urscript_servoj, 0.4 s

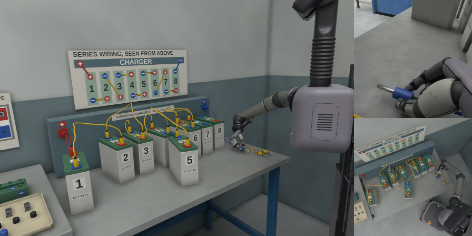R joints 56 81 90 60 -30 -88 -73, 319 -407 24, -49 44 -75, 67 75 0, 4, tips 13 27 105, 13 50 106, 5 37 59, -8 34 52. Torso joints 702. Base. Camera 244 927 503, 31 -92 -22, -95 -31 -4
servoj([0.9774, 1.4168, 1.5768, 1.0532, -0.5182, -1.5375, -1.2757])
rq_move(243)
set_thumb([0.013, 0.027, 0.105])
set_index([0.013, 0.050, 0.106])
set_middle([0.005, 0.037, 0.059])
set_ring([-0.008, 0.034, 0.052])
set_torso([0.702])
set_base([0.000, 0.000, 0.0000])

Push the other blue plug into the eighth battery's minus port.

servoj([1.2261, 1.5931, 1.7181, 1.3280, -0.7860, -1.5451, -0.9751])
rq_move(255)
set_thumb([0.014, 0.041, 0.100])
set_index([0.016, 0.036, 0.100])
set_middle([0.005, 0.037, 0.055])
set_ring([-0.008, 0.034, 0.050])
set_base([0.000, 0.000, 0.0002])
